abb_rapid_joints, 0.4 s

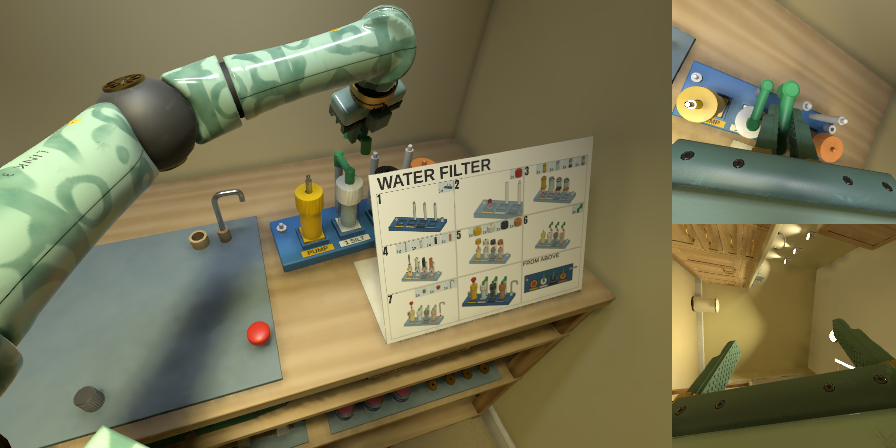R joints 5 22 -120 34 -64 108 -149, -191 -203 744, -79 54 29, 0 -47 88, 110. L joints 93 18 -80 67 91 -111 -47, 659 169 1112, 44 25 -86, 74 -65 18, 13. Torso joints 385. Base. Camera 127 26 1424, 67 23 -71, 33 -94 0
T_ROB_R: MoveAbsJ [5.5,21.7,-119.8,34.5,-63.8,107.9,-149.2], vmax, fine, tool0;
T_ROB_R: g_MoveTo 110.0;
T_ROB_L: MoveAbsJ [92.5,18.0,-80.0,67.1,90.6,-110.8,-46.8], vmax, fine, tool0;
T_ROB_L: g_MoveTo 13.3;
Set_torso [384.5];
Set_base [0.0,0.0,0.0];

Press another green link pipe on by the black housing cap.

T_ROB_R: MoveAbsJ [5.5,21.8,-119.7,34.5,-63.7,107.9,-149.1], vmax, fine, tool0;
T_ROB_L: MoveAbsJ [91.2,10.6,-78.8,54.5,84.5,-101.7,-60.7], vmax, fine, tool0;
T_ROB_L: g_MoveTo 6.3;
Set_base [0.1,-0.2,0.0];
